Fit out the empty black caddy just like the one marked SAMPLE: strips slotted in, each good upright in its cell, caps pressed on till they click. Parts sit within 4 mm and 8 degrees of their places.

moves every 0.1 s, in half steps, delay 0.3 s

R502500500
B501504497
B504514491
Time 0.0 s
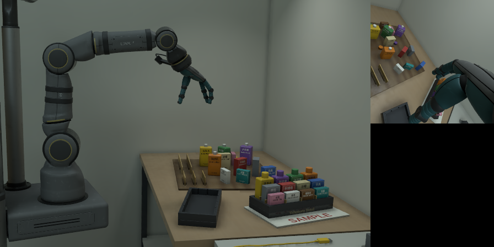C508 R509534603500600500591500542081t513490603i518589604m503590605e410503581

B509528481
B514541472
B519552464
B521559459
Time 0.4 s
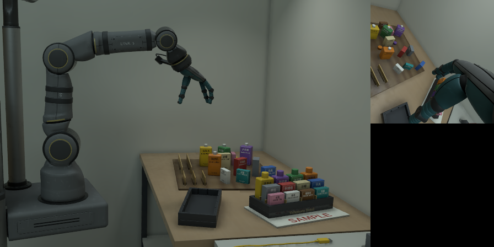C508 R509534605500600500592500540081t513490603i518589604m503590605e410503586

B523563456
B522563456
B521559459
B518551464
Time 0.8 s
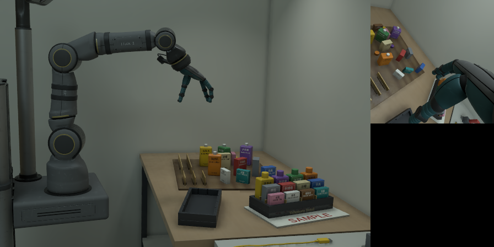C508 R509534617500600500595500530081t513490603i518589604m503590605e409503607

B515540471
B510528480
hold
hold
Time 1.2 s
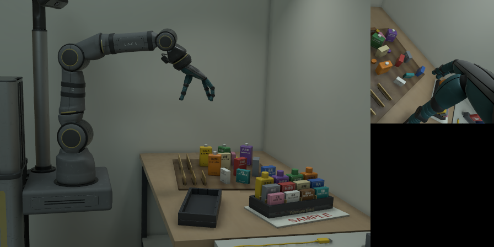C508 R511534627500600500598500521081t513490603i518589604m503590605e410503624

hold
hold
hold
hold
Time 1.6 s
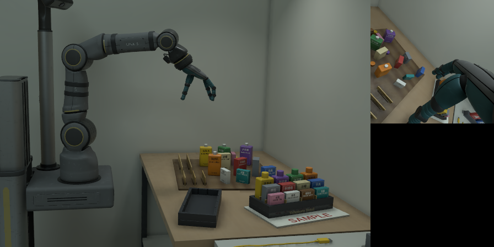C508 R512534628500600500598500519081t513490603i518589604m503590605e411503631

hold
R514492516t500502501i500498501m500498500
R527488534502502500500t500507501i500493501m500492500
R539488561502504500500t500511501i500489501m500488500
R544496579504504499500t500512500i500488500m500488500
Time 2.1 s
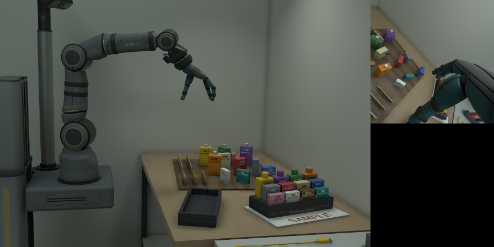C508 R512534629500600500598500519081t513490603i518589604m503590605e411503631

R543506599504504497500t500512500i500489500m500488500
R539514614506506497500t500512500i500489500m500488500
R528524621506506497500t500514500i500488500m500488500
R514534625506506497500t500513500i500489500m500488500
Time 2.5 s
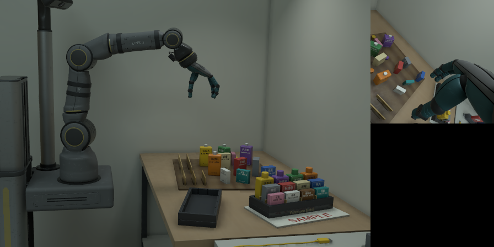C508 R517532637500600501599500517065t513500605i518577606m503578605e416503632

R499544621506504497500t500511500i500488500m500488500
R487552617506506497500t500510500i500494500m500490500
R475564609t500503500i500494500m500494500
R466574600504506497500t500504500i500496500m500497500
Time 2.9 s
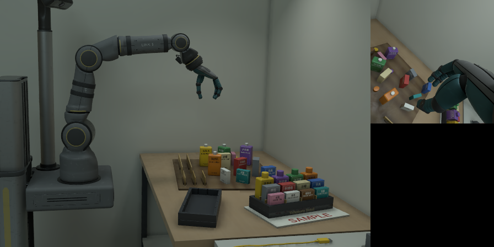C508 R522537660502600504599498513032t513517605i518562606m503562605e421504634

R460588587504504497500t500504499i500495499m500498499
R458596573504504497500t501515496i500489497m500494498
R458608559504504499500t500502499i500498499m500499499
R462614546504504499500t500497501i500503501m500501501
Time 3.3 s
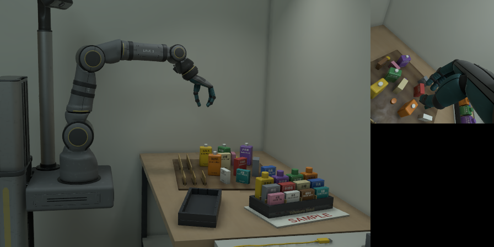C508 R519546677503600506599497511019t513523605i518555606m503554605e421504636

R468622533
R473622522
R480620515502502500500
R487610508
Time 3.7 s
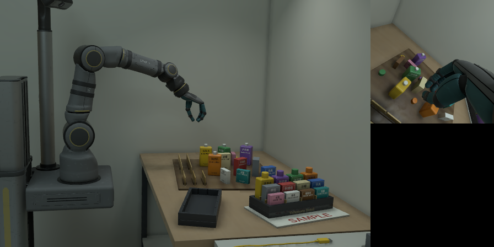C508 R511566689504600508600495508012t513528604i518552605m503552605e420504637

R493596505
R498578502
R500550500
R500524498
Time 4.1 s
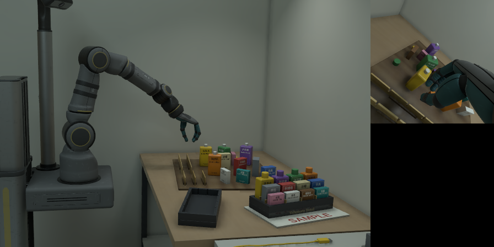C508 R508584692505600509600495507015t513526605i518553606m503553606e424505640

hold
hold
R502498500
R502502500
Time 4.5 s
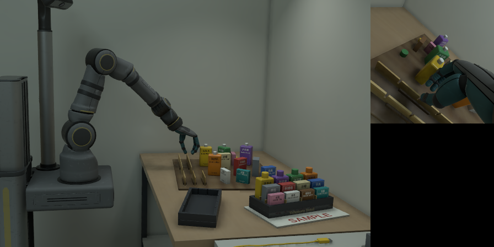C508 R507595692505600509600495507015t513526605i518553606m503553606e429506642

R502518500
R502534498
R502540498
R502534498
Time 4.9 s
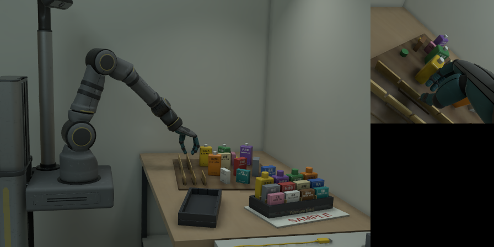C508 R507595692505599509600495507015t513526605i518553606m503553606e429506642

R502526498
R500522498
hold
R500508500
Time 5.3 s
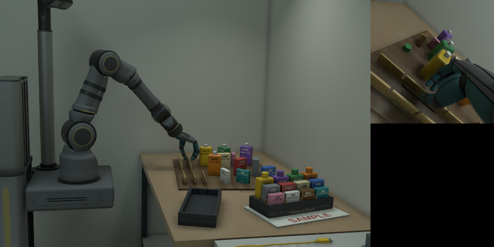C508 R507602692505600509600495507015t513526605i518553606m503553606e432508645

hold
hold
hold
hold
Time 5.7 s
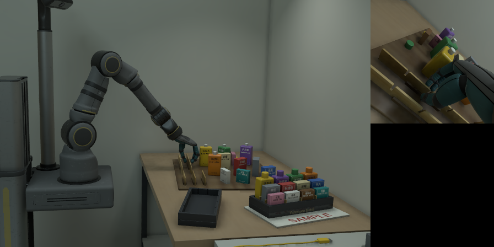C508 R507604692505599509600495507015t513526605i518553606m503553606e433508645

hold
R502498498
R503498495
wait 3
Rt500503500i500497500m500497500
Rt500506500i500494500m500494500
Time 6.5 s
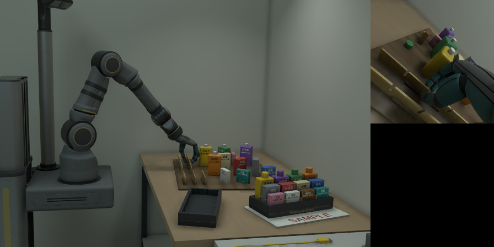C508 R508604692505599509600495507015t513526605i518553606m503553606e433508645

hold
Rt500505500i500494500m500494500
Rt500505500i500494500m500494500
Rt500505500i500494500
Rt500502499i500497499m500499499
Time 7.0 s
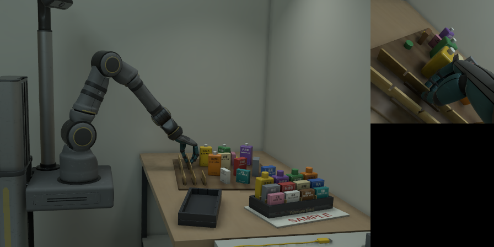C508 R508604692505599509600495507006t513530605i518549606m503548606e433508645

Rt500503498i500498498m500499498
hold
R500494500i500500499
R500486500i500501500
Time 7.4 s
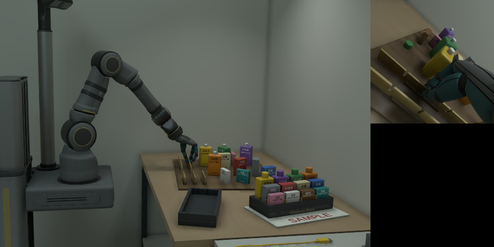C508 R508604692505599509600495507000t513531605i518543606m503545606e433508645

R500476498
R500470498
R500462498
R500460500
